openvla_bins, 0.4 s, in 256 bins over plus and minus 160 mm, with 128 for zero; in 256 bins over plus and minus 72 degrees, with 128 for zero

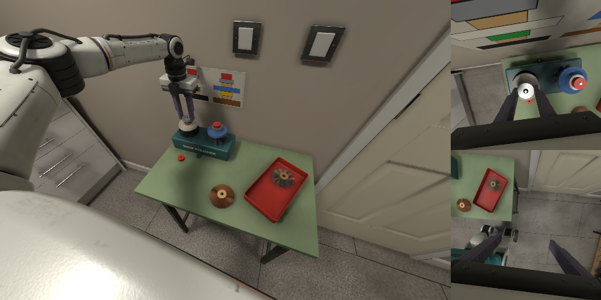R 383 91 151, 0 67 74, 93 28 -25, 128. L -169 -144 653, 0 67 74, 95 24 -21, 42. Base. Head 22 48. Camera 546, 0 -67 -74

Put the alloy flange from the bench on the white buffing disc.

128 128 128 128 128 128 255 128 133 134 128 128 128 63 128 128 128 128 128
